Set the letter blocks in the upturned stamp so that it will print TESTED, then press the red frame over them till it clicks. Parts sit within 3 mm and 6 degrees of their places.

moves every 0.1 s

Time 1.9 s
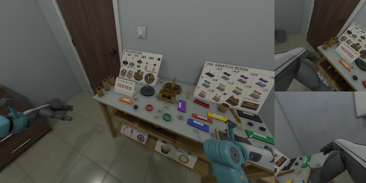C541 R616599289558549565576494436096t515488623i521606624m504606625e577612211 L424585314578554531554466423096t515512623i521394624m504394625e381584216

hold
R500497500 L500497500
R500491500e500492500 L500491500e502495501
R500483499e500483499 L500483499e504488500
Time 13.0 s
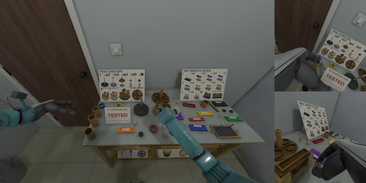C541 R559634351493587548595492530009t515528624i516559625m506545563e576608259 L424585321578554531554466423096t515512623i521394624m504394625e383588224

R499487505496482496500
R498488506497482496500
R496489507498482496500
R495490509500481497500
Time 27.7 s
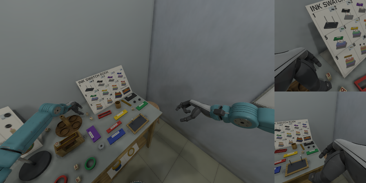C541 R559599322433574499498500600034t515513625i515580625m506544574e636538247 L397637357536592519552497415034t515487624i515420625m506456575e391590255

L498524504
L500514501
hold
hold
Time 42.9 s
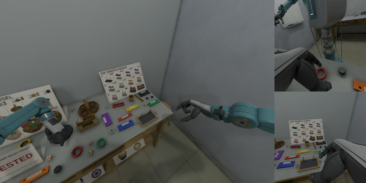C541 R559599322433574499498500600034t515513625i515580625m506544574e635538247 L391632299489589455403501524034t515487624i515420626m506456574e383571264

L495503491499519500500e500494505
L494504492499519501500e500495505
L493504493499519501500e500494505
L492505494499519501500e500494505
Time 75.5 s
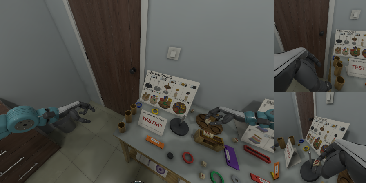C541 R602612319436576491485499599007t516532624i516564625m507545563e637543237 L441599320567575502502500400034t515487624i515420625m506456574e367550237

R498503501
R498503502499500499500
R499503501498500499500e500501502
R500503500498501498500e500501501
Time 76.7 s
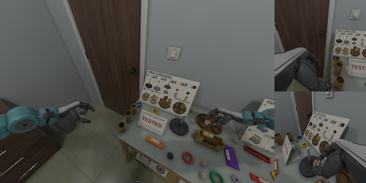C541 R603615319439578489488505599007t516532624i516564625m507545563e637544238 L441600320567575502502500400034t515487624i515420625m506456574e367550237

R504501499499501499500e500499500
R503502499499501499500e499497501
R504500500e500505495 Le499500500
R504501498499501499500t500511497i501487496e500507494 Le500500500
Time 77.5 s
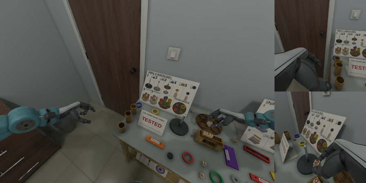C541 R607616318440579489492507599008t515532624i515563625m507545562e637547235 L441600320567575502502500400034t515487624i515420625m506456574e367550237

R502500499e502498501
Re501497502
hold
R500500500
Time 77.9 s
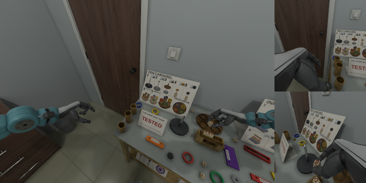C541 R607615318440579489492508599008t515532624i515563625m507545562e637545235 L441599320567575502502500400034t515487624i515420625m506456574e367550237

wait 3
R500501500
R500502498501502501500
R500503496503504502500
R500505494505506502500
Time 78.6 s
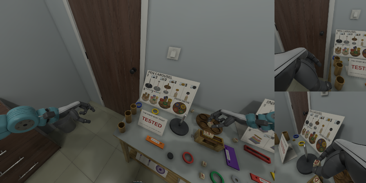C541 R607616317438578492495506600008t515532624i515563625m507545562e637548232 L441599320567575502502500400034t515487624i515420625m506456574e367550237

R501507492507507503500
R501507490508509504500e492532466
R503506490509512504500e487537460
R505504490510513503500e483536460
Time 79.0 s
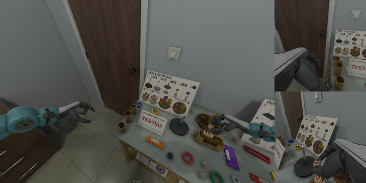C541 R608619314435575509508494600008t515532624i515563625m507545562e634560219 L441599320567575502502500400034t515487624i515420625m506456574e367550237

R507503489510514502500e480532462
R508502489509514502500e478529465
R508501489508513501500e477526469
R508500491507510501500e479521476
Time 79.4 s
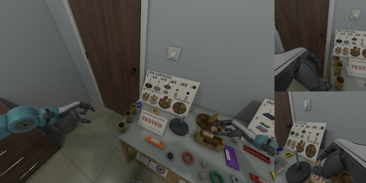C541 R611619311437571532528482594008t515532624i515563625m507545562e625573204 L441599320567575502502500400034t515487624i515420625m506456574e367550237

R507500493505508500500e484514483
R504500496502505500500e491508490
Re496504496
R500500500
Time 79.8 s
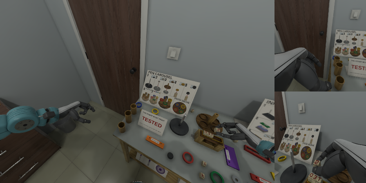C541 R613619309440569540535478591008t515532624i515563625m507545562e620577199 L441599320567575502502500400034t515487624i515420625m506456574e367550237

hold
hold
hold
R508510497502505499500
R515520494504510499500
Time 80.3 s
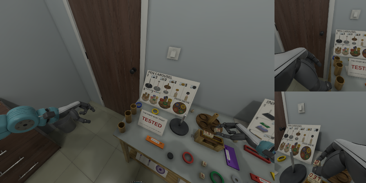C541 R614621309441569542537477590008t515532624i515563625m507545562e619578199 L441599320567575502502500400034t515487624i515420625m506456574e367550237

R512523494504510499500
R506520497503507499500
R503513499501504499500
hold
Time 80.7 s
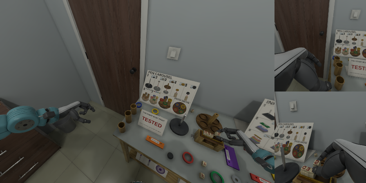C541 R618629307447568551546473584008t515532624i515563625m507545562e611586197 L441599320567575502502500400034t515487624i515420625m506456574e367550237

hold
hold
hold
R500501499
R500502498
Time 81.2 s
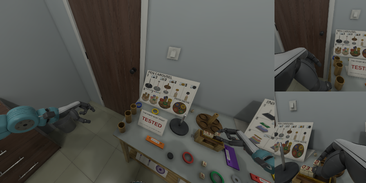C541 R618629307448568551547473584008t515532624i515563625m507545562e611586197 L441599320567575502502500400034t515487624i515420625m506456574e367550237

R501503499
R501505500
R500506500e499502501
R500506500e499502501
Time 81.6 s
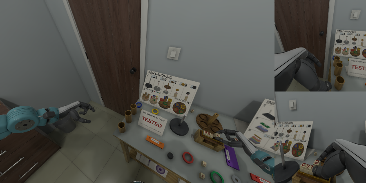C541 R618631307447568551547473584008t515532624i515563625m507545562e610587197 L441599320567575502502500400034t515487624i515420625m506456574e367550237

R500506500
R500506500
R500506500
R500506500
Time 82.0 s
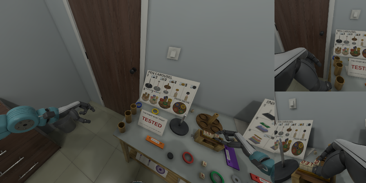C541 R618634307448568551547473584008t515532624i515563625m507545562e609589198 L441599320567575502502500400034t515487624i515420625m506456574e367550237

R500506500
R500505500
R499504499499500501500
R499502499497500501500
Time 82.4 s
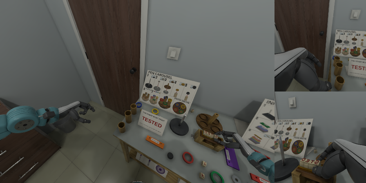C541 R618636307447568550547474584008t515532624i515563625m507545562e608590198 L441599320567575502502500400034t515487624i515420625m506456574e367550237

R500501500495500503500
R500500501492500505500
R500501502489500506500
R499502503488500506500
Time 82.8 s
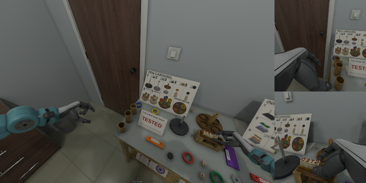C541 R618636307442570542548488587007t515532624i515563625m507545562e616583200 L441599320567575502502500400034t515487624i515420625m506456574e367550237

R499503503489500505500
R500503502492500503500
R500503501496500502500
hold
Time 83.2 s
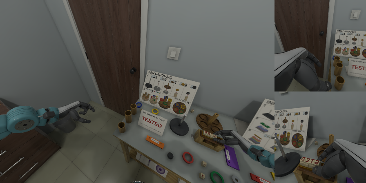C541 R618637308439571535549498587007t515532624i515563625m507545562e623576205 L441599320567575502502500400034t515487624i515420625m506456574e367550237

hold
hold
R499501500t501505499i501494499
Rt500499500i500501500
hold
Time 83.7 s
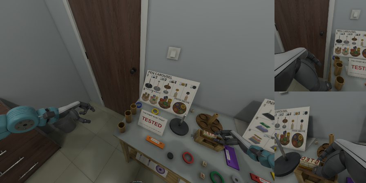C541 R618637308439571535549498587009t515531624i515565625m507545562e623577205 L441599320567575502502500400034t515487624i515420625m506456574e367550237

Rt500498500i500501500
Rt500498500i500501500
Rt500496500i500503500
R500499500t500490500i500510500m500499505
Rt500485500i500515500m500498507
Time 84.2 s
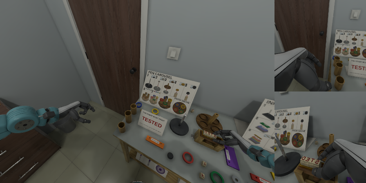C541 R618637308439571535549498587014t514528624i515568625m507545563e623576205 L441599320567575502502500400034t515487624i515420625m506456574e367550237

Ri500511500m500499508
Ri500505500m499500506
Rm499500505
Rt501499500
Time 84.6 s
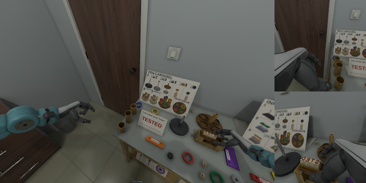C541 R618637308439571535549498587033t514514624i515580625m506543573e623576205 L441599320567575502502500400034t515487624i515420625m506456574e367550237

Re496506499
Re490514497
Re485520497
R500500500e484519497
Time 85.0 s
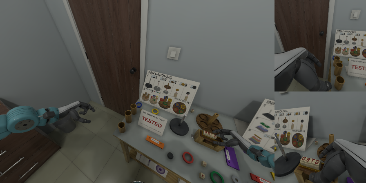C541 R618637308439571535549498587033t515514624i515580625m506543574e619581204 L441599320567575502502500400034t515487624i515420625m506456574e367550237

R500497500e489513498
R500493500e496505498
R500484500
R500476504500501500500
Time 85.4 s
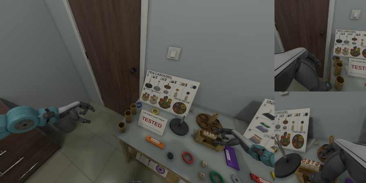C541 R618634308439571535549498587033t515514624i515580625m506543574e617583202 L441599320567575502502500400034t515487624i515420625m506456574e367550237

R500476518499505500500
R499482533499510500500
R498490546499513499500e508504531
R498496552500515499500e493527538
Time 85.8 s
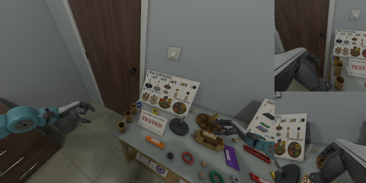C541 R618626318443572540557499582033t515514624i515580625m506543574e623580210 L441599320567575502502500400034t515487624i515420625m506456574e367550237

R499499555500516499500e481539544
R498501556499516499500
R498502557499516499500
R498506555499516500500
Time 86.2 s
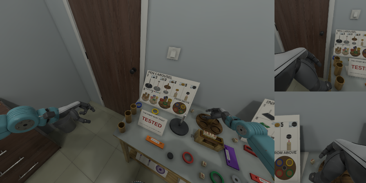C541 R618626341454573551573499568033t515514624i515580625m506543574e614595230 L441600320567575502502500400034t515487624i515420625m506456574e367550237

R498516551499516500500
R497526544499515499500
R496534532499514499500
R496536520499511500500
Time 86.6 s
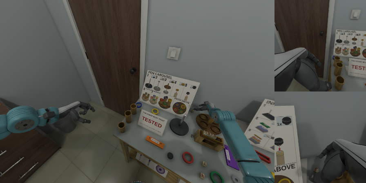C541 R618634361466573559586499551033t515514624i515580625m506543574e599603250 L441600320567575502502500400034t515487624i515420625m506456574e367550237

R497533509499507500500
R498526503
R499515500
R499505500500501500500
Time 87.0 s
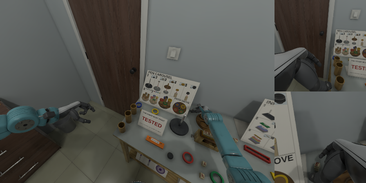C541 R617646365471574561590500544033t515514624i515580625m506543574e592605254 L441600320567575502502500400034t515487624i515420625m506456574e367550237

hold
hold
R500502500t500501500
R504508504t500505500i500495500
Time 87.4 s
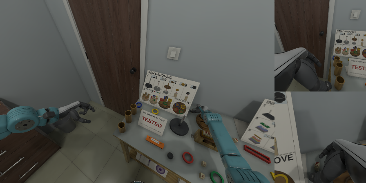C541 R617646365471574561590500543033t515514624i515580625m506543574e592605255 L441600320567575502502500400034t515487624i515420625m506456574e367550237

R507515509
R509518511t500505500i500495500
R508518510t500504500i500495500
R505515507t500504500i500494500
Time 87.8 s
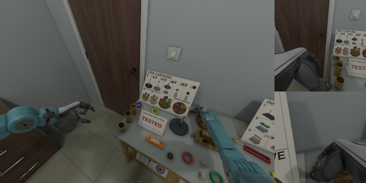C541 R620653369471574561590500543025t515519625i515575626m506543574e592602261 L441600320567575502502500400034t515487624i515420625m506456574e367550237

R503512505t500504500i500494500
R502507502t500504500i500494500
Rt500504500i500494500
R500500500t500505500i500494500
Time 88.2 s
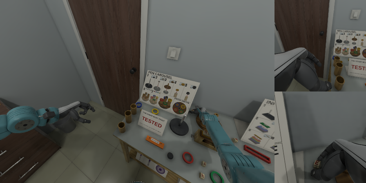C541 R621656370471574561590500543017t516524625i515568626m506543574e591600265 L441600320567575502502500400034t515487624i515420625m506456574e367550237

Rt499505500i500494500
Rt499505500i500494500
Rt500505500i501494500
Rt500501499i500497499
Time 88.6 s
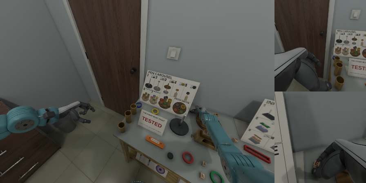C541 R621656371471574561590500543009t515528625i515562626m506543574e591600265 L441600320567575502502500400034t515487624i515420625m506456574e367550237

Rt501506498i501493497m500500499
Rt501511497i501489496m500500497
Rt502515496i502487496
Ri502488496m500500497
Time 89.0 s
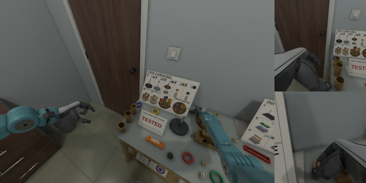C541 R621656371471574561590500543009t515528624i516561625m506543572e591600265 L441600320567575502502500400034t515487624i515420625m506456574e367550237

R500495500t501514496m500500497
R500487500m500500497
R500478499500501500500m500500497
R499471498500503500500e503505489
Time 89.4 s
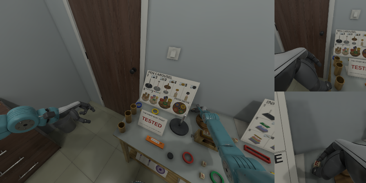C541 R621651370472574561591500542008t515529624i516561625m506544568e592601262 L441600320567575502502500400034t515487624i515420625m506456574e367550237

R496465493499507500500m500500497e498508486
R494460485500511500500
R491458475500514500500m500500497
R489458467500516500500
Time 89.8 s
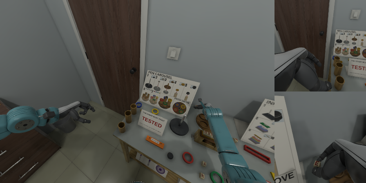C541 R620637366479574564595500531008t515529624i516561625m506544566e588606255 L441599320567575502502500400034t515487624i515420625m506456574e367550237

R488460462500517500500m500501498
R488465457500517500500
R488474452500517500500e486510475
R489483448500517500500e493508469
